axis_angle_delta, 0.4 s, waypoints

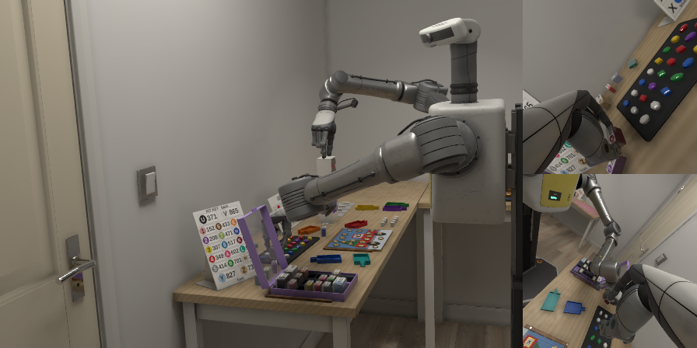R 523 -394 346, 1 1 -100, 8 100 1, 23, tips 14 23 134, 17 79 135, 7 47 80, -11 43 71. L 650 -184 65, 8 21 -97, -97 24 -3, 18, tips 15 -27 134, 16 -73 135, 7 -48 68, -11 -46 60. Base. Camera -41 1554 609, 38 -91 -16, -93 -37 -6

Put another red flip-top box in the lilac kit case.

right position: -0.1 0.1 0.0; gripper: 2.4; thumb: 0.0 0.0 0.0; index: 0.0 0.0 0.0; middle: 0.0 0.0 0.0; ring: 0.0 0.0 0.0
left position: -8.1 0.7 2.0; rotation: 0.06 -0.28 -0.96 23.6; gripper: 0.2; thumb: 0.1 -1.3 -0.3; index: 0.2 1.2 -0.3; middle: 0.0 0.0 0.0; ring: 0.0 0.0 0.0
base: 0.0 0.0 0.0
